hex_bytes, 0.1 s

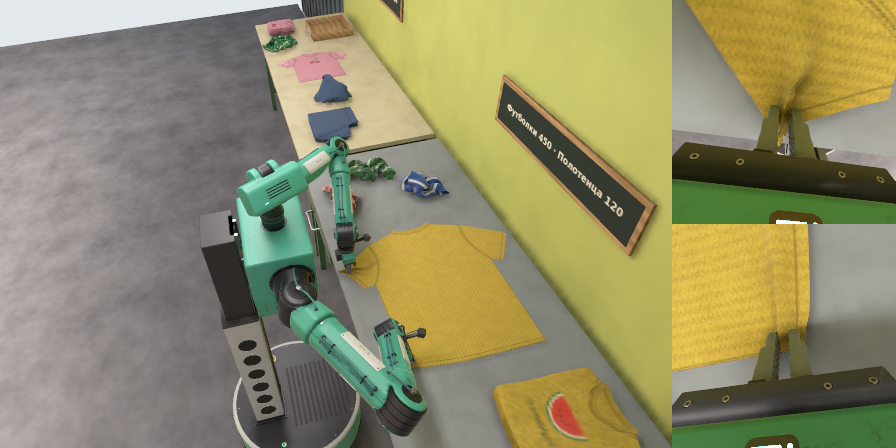R 171 1481 910, 41 91 9, 23 -1 -97, 12. L -40 1483 1336, 1 100 -1, 22 -1 -97, 12. Base. Camera 2297, -4 68 74, 100 6 0

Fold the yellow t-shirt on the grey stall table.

8007F28007FD809800EC37FF805800800800800EBF800800800
